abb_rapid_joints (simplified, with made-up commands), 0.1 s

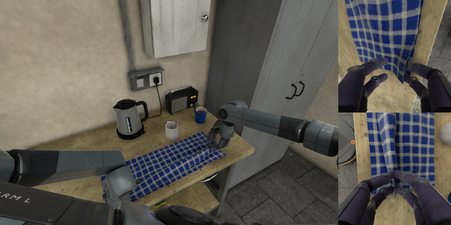R joints 84 -8 -105 48 104 -63 7, 718 203 51, 0 27 -96, 70 69 19, 0, tips 22 -5 176, 22 7 177, -22 8 176, -22 -10 176. L joints 36 122 -78 131 -131 48 -93, 290 581 40, 18 43 -88, -63 -64 -44, 34, tips 22 27 176, 22 -26 176, -22 -27 176, -22 27 176. Torso joints 755. Camera 3 223 748, 78 26 -57, 31 -95 -2
T_ROB_R: MoveAbsJ [83.7,-8.2,-104.6,47.8,104.3,-63.2,7.1], v10, fine, tool0;
T_ROB_R: g_MoveTo 0.0;
T_ROB_R: Set_thumb [22.1,-5.1,176.2];
T_ROB_R: Set_index [22.1,6.8,177.2];
T_ROB_R: Set_middle [-22.1,7.8,176.2];
T_ROB_R: Set_ring [-22.1,-9.7,176.5];
T_ROB_L: MoveAbsJ [36.3,122.4,-78.2,131.2,-131.2,47.8,-92.6], v10, fine, tool0;
T_ROB_L: g_MoveTo 34.0;
T_ROB_L: Set_thumb [22.4,27.0,176.1];
T_ROB_L: Set_index [22.1,-26.2,176.0];
T_ROB_L: Set_middle [-22.1,-27.1,175.7];
T_ROB_L: Set_ring [-22.1,27.1,176.0];
Set_torso [755.1];

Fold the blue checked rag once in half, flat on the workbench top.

T_ROB_R: MoveAbsJ [83.7,-8.1,-104.6,48.0,104.3,-63.2,7.2], v10, fine, tool0;
T_ROB_R: Set_thumb [22.1,28.9,153.9];
T_ROB_R: Set_index [22.1,-42.9,140.5];
T_ROB_R: Set_middle [-22.1,-39.0,141.9];
T_ROB_R: Set_ring [-22.1,37.8,143.0];
T_ROB_L: MoveAbsJ [34.7,126.1,-77.0,132.3,-122.3,45.8,-99.5], v150, fine, tool0;
T_ROB_L: g_MoveTo 15.2;
T_ROB_L: Set_thumb [22.4,17.0,172.1];
T_ROB_L: Set_index [22.1,-10.2,171.0];
T_ROB_L: Set_middle [-22.1,-11.0,170.7];
T_ROB_L: Set_ring [-22.1,11.1,171.0];
